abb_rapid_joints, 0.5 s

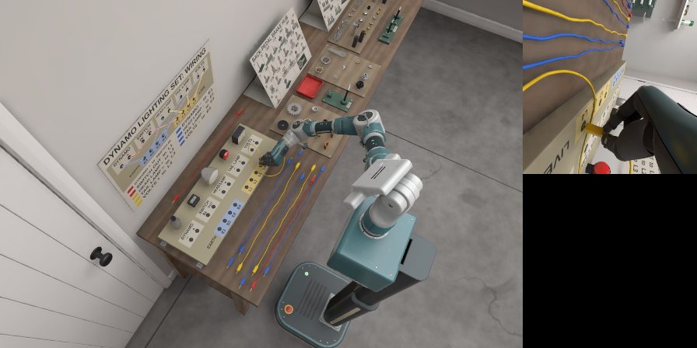R joints 40 61 -76 67 -15 51 -7, 529 -283 40, 77 35 -54, -41 91 1, 0, tips 12 41 124, 16 55 127, 6 45 63, -10 42 56, -22 42 51. Torso joints 879. Base. Camera 161 444 1482, 21 -41 -89, -87 -49 2
MoveAbsJ [39.8,60.9,-76.2,67.0,-15.2,51.4,-7.1], vmax, fine, tool0;
g_MoveTo 0.0;
Set_thumb [11.6,40.6,123.7];
Set_index [15.9,55.4,126.5];
Set_middle [6.2,45.4,62.9];
Set_ring [-10.0,42.5,56.1];
Set_little [-22.0,42.0,50.9];
Set_torso [879.3];
Set_base [0.0,0.0,0.0];

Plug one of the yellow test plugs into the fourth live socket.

MoveAbsJ [39.6,59.2,-76.8,64.0,-16.1,51.5,-7.3], vmax, fine, tool0;
Set_thumb [17.4,62.0,114.7];
Set_index [21.2,28.3,114.1];
Set_middle [6.1,44.6,62.4];
Set_ring [-10.4,41.9,56.5];
Set_little [-21.6,42.1,51.0];
Set_torso [878.3];
Set_base [-0.1,-0.1,0.0];
